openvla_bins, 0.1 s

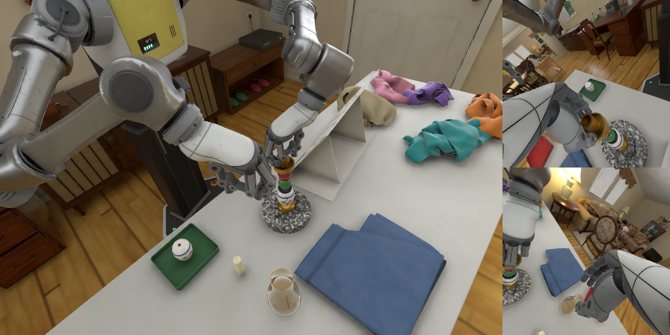R -13 36 462, 13 70 70, 96 8 -26, 39, tips 14 23 134, 25 78 136, 7 78 136, -11 44 71. L 87 -31 669, 13 71 70, 90 -38 21, 35, tips 14 -25 134, 26 -76 135, 7 -76 135, -11 -43 71. Camera 1492, -12 -70 -70

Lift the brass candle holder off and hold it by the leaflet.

128 128 128 128 128 128 95 128 128 128 128 128 128 128 128 128 128 128 128 128 128 128 129 135 137 64 128 128 128 128 128 128 128 128 128 128 128 128
